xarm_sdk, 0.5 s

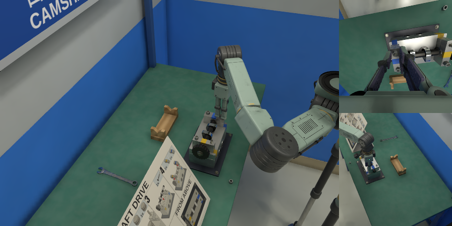R 578 22 155, 0 0 -100, 16 99 0, 20. Base. Camera 418 909 945, 29 -68 -67, -93 -37 -3
arm.set_servo_cartesian([577.8, 22.0, 154.7, -179.9, 0.1, 170.9])
arm.set_gripper_position(140)
base.move(0.0, 0.0, 0.0)

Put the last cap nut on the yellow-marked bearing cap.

arm.set_servo_cartesian([548.4, 81.9, 167.9, -180.0, 0.2, 207.6])
arm.set_gripper_position(197)
base.move(0.2, 0.0, 0.0)
